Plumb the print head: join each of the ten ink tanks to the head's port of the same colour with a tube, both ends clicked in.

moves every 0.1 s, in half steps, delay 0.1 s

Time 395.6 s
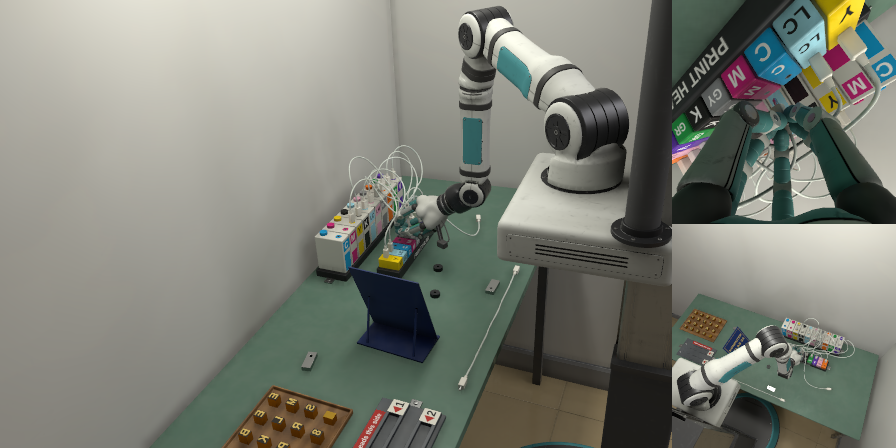C530 R523727631426556539453417529006t500492642i512496649m511506644r491507643l489496649e574591595

R507512497504500503500
R507514497502500504500
R504512498
R503512496502500504500
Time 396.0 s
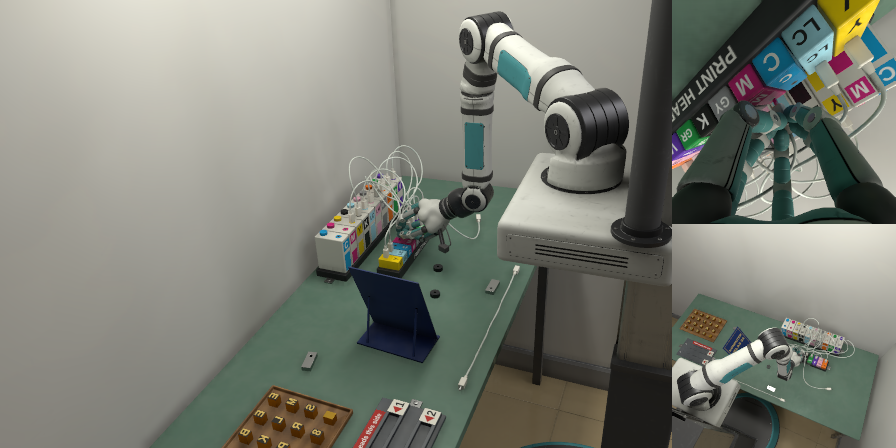C530 R524730630425554539454416528006t500492641i512496649m511507644r491508643l489496649e574594596

R502512495
R502510495
hold
hold
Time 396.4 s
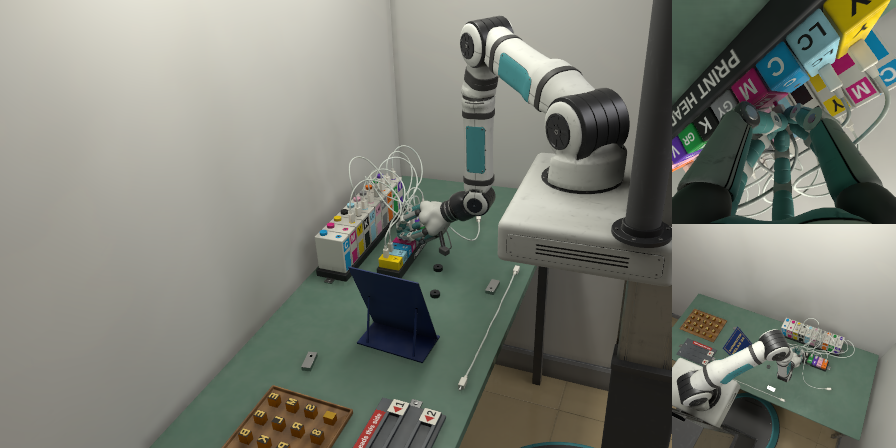C530 R525731630424552540456414527006t500493641i512497649m511508644r491509644l489497649e575597597

R501514493498500501500t500505497i472508480m485487488r514486488l529508479
R500522491499500503500t500510493i466511472m481482482r518480482l536510471
R502524490501500502500t500510493i465511471m480481481r518479481l537510470
R502526490501500502500i465510471m480480480r518478480
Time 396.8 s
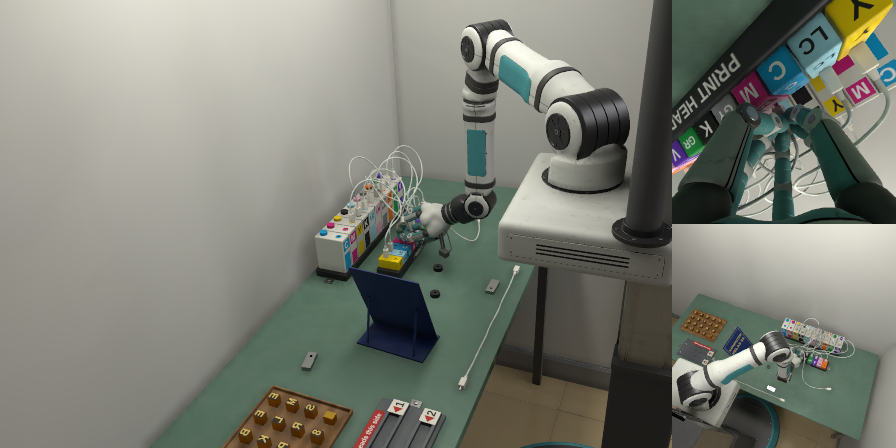C530 R525732630423549541459413526005t500496639i512498648m511508644r491510644l489499649e575599598

R501528488498500501500l537509470
R501528488496498500500t500502499l538509470
R502526490i465510471
R504522489496500495500i465511471r518477480l539509471
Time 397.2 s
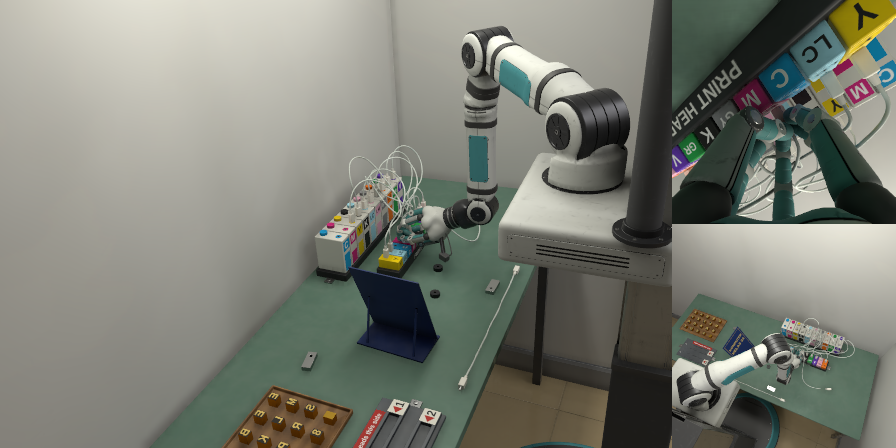C530 R525733630421545542462411524004t500502635i511497648m512508644r491511644l489500649e576603599

Rt500501500i464511471l540509471
Rm479479479r518476479l542509471
Rt500502500i463510471m478479479r519475479l543509471
Ri461511471m478478478r519474478l544508470
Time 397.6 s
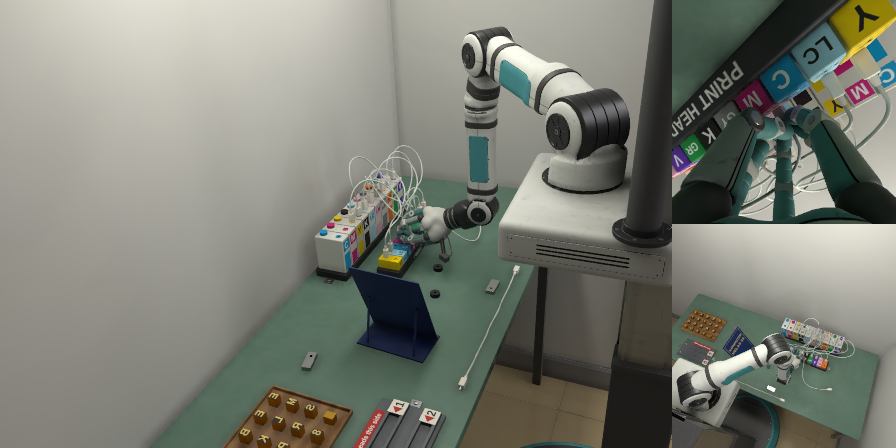C530 R525733630421545542462411524005t500502635i512498649m512508645r492511645l489501650e576603599

Rt500502499i459511472l544508469
Rt500503499i457511472m477476477r519473477l545508467
Ri456511471r519472476
Rt500503499i456511469m477475476
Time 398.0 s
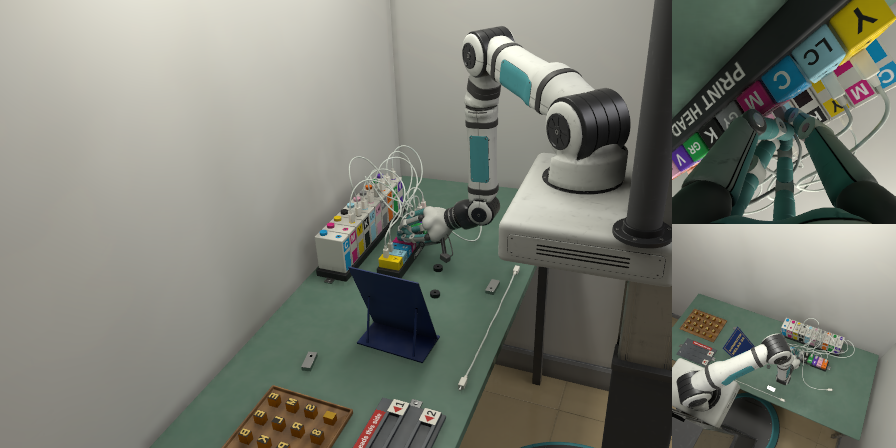C530 R525733630421545542462411525006t500504636i511499651m512509646r492513646l489502651e576603599

R496518495495500494500t500503498i455511467m477474475r520470475l547507466
R493508499494500487500t500504498i455512466m476473475l547507465
R491504500493500486500t500505497i454512465m476473474r522469474l548507465
Rt500506497m476473474r522469474
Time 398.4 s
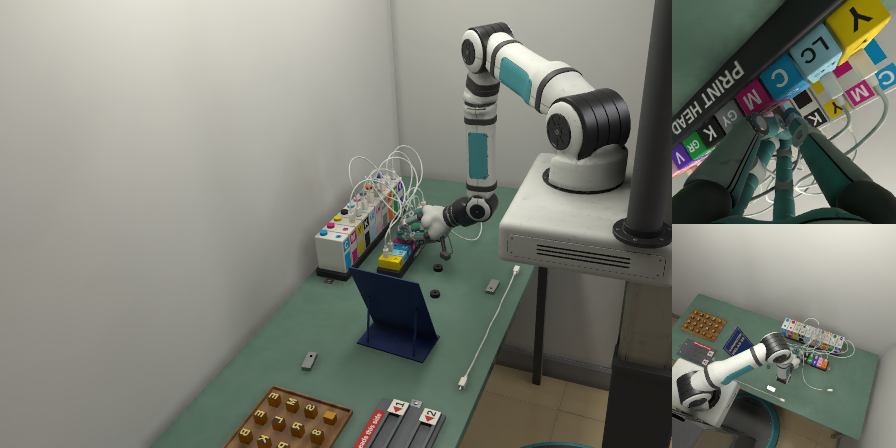C530 R525732629423550541458413526005t500503637i510498652m511508647r492511647l489501652e575601598

R496510500497500495500t500507495r522469473
Rm475473473l548509464
Ri454514464
R500500500500500500500t500508495
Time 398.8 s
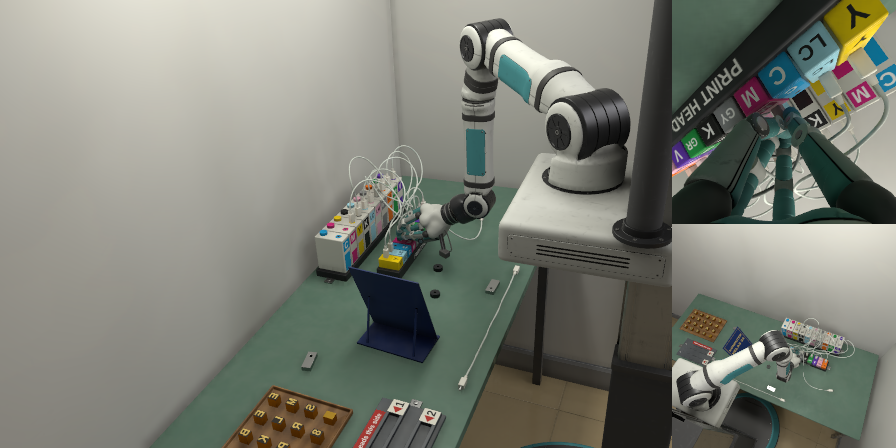C530 R525732629425552540456414527004t500504638i510497652m511507647r492510648l488500652e574598597

hold
Rt500508494l547511464
hold
hold
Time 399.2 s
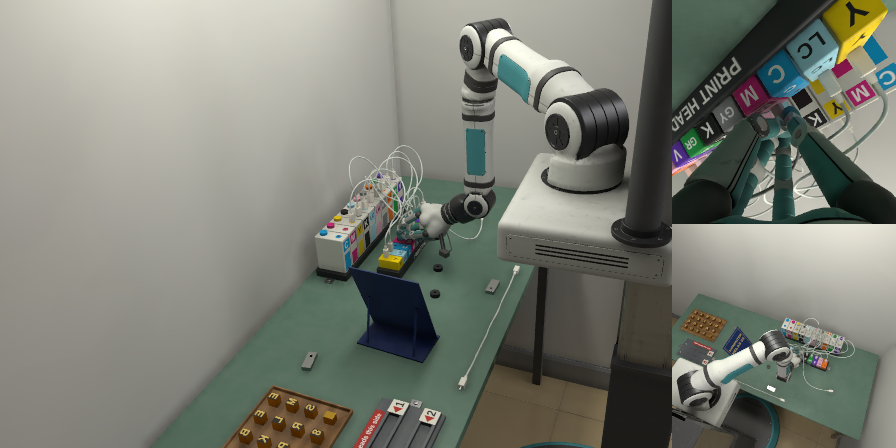C530 R525732630424551540456414527002t500503639i510496652m510507647r492509648l489499652e575598597

R494500505498500496500t500507494i456515467m478475475r521472474l545511467
R491494509497500493500t500499499i471510480m485485485r514482484l530506480
R502488504t500485505i495502492m496500495r503498495l507499492
R517482494t500489507i497502494m496500499r504498499l504500494
